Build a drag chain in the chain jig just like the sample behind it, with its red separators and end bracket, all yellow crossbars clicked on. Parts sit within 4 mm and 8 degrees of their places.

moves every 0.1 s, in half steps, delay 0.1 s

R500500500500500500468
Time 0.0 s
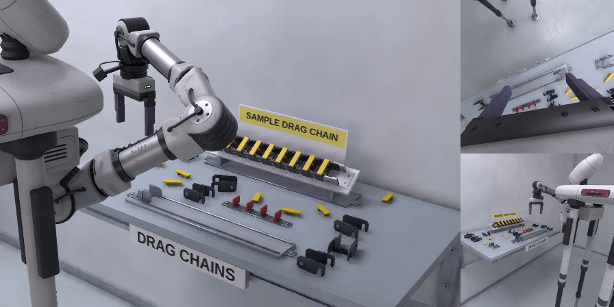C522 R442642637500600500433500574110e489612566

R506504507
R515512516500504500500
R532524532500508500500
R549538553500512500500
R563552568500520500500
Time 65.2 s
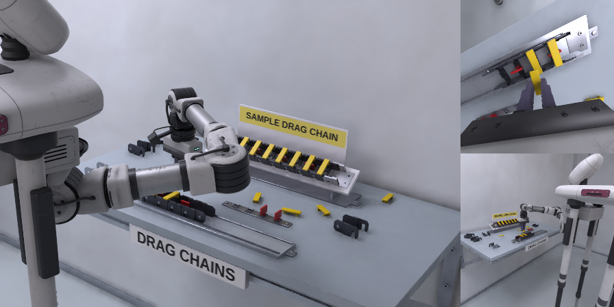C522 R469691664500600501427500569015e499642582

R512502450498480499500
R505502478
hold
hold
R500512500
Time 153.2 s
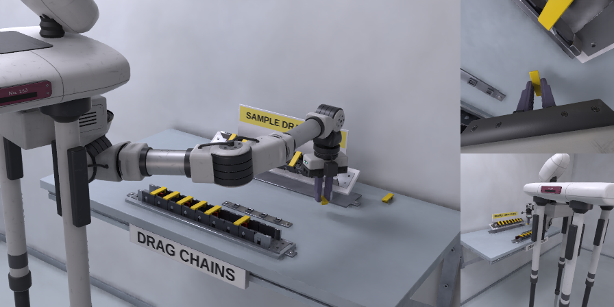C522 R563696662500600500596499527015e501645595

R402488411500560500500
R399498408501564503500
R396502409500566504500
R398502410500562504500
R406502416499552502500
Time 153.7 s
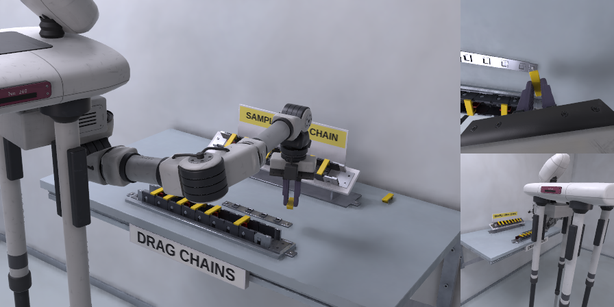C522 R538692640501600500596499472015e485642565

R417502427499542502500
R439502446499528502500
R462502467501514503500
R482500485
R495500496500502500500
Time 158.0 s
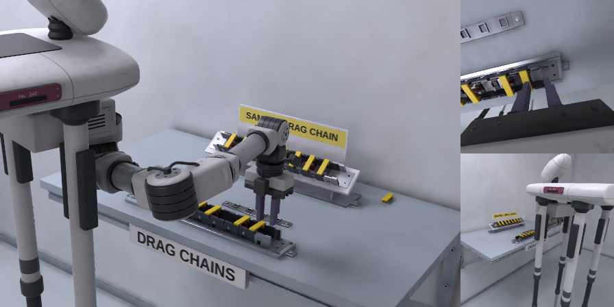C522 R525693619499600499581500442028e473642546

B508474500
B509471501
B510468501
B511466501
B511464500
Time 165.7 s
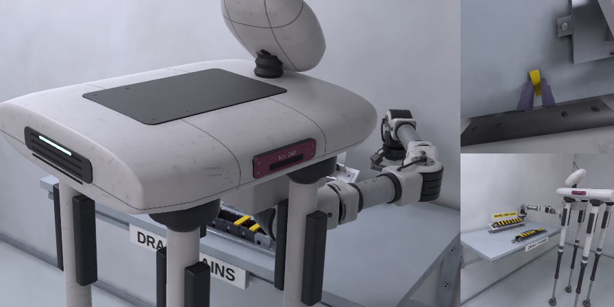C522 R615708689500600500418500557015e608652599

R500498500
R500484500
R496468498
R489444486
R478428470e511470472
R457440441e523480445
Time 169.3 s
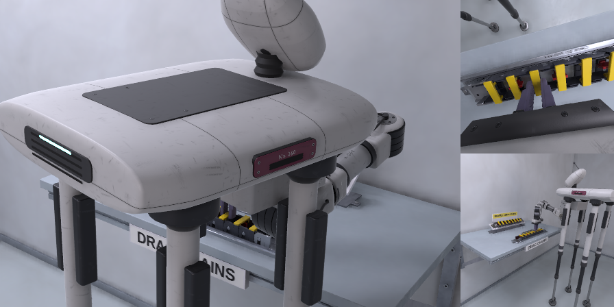C522 R500699635500600500419500559015e590634620

R500514500
R500514500500498500500
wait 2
R500508500
R500502500500500500513
R500500500
hold
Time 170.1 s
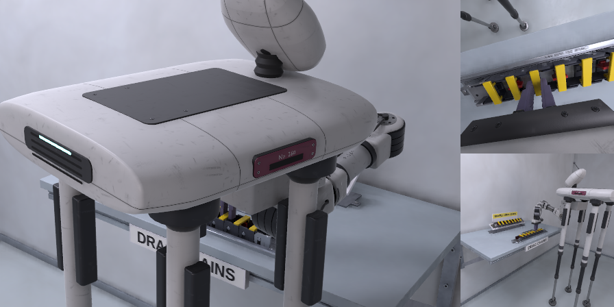C522 R500699635500600500419500559015e590634620

hold
hold
hold
R500498500
R500486500
R500468500500500500512
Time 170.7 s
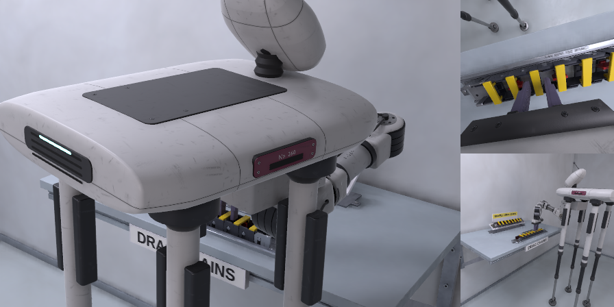C522 R500699635500600500419500558028e590634620

R500438500
R500412500
R498400499
R498404499
R500428500
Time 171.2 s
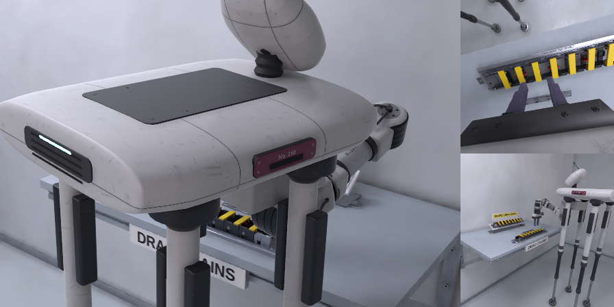C522 R500681635500600500419499558040e589626617

R502456501
R502480501
R500494500
hold
hold
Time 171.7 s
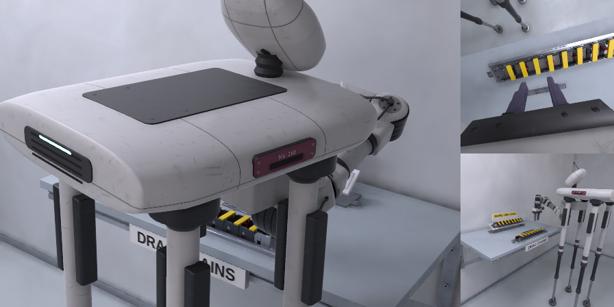C522 R500669635500600500419500558040e588621615

R500500500
hold
hold
hold
hold
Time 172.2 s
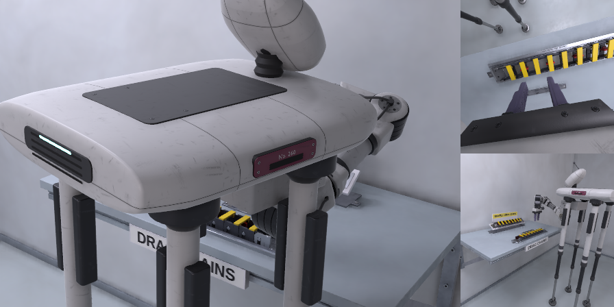C522 R500669635500600500419500558040e588621615

hold
hold
hold
hold
hold
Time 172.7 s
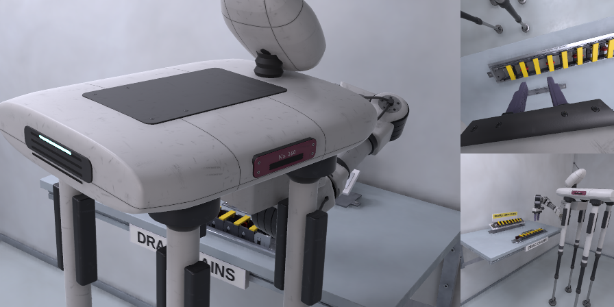C522 R500669635500600500419500558040e588621615

done
